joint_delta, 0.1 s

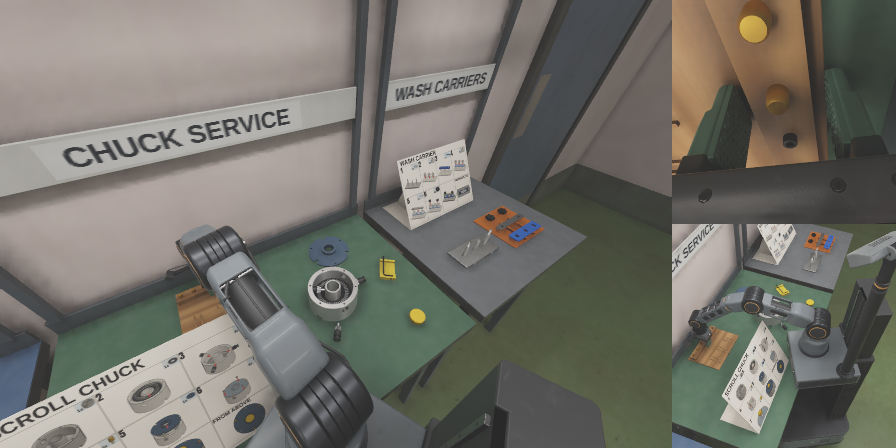R joints 16 65 63 -1 52 102, 623 -158 22, 0 -1 -100, 89 -46 0, 54. Torso joints 579. Base. Head -59 41. Camera -17 94 765, 39 -65 -65, -86 -51 0

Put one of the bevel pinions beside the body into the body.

R500497501500503500500 B500500500
